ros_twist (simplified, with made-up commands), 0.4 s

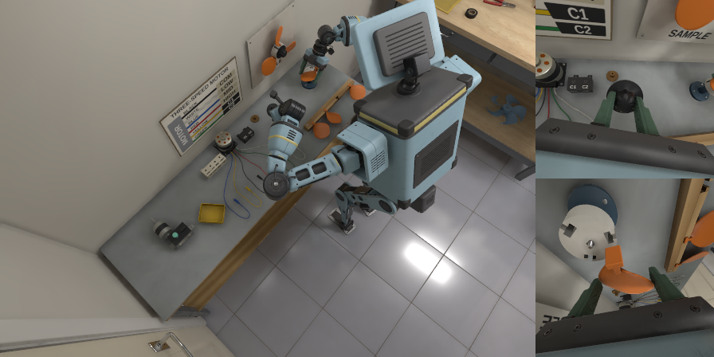R 547 47 122, -9 50 -86, -99 -14 2, 79. L 466 323 183, 65 -5 -76, -7 -100 0, 32. Base. Camera -203 843 1406, 32 -22 -92, -62 -78 -3

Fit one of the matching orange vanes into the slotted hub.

right_twist: {linear: {x: 0.144, y: 0.056, z: -0.032}, angular: {x: -0.02, y: 0.00, z: -1.03}}
right_gripper: {position: 0.074}
left_twist: {linear: {x: 0.000, y: 0.000, z: 0.000}, angular: {x: 0.00, y: 0.00, z: 0.00}}
left_gripper: {position: 0.000}
cmd_vel: {linear: {x: 0.000, y: 0.000}, angular: {z: 0.000}}
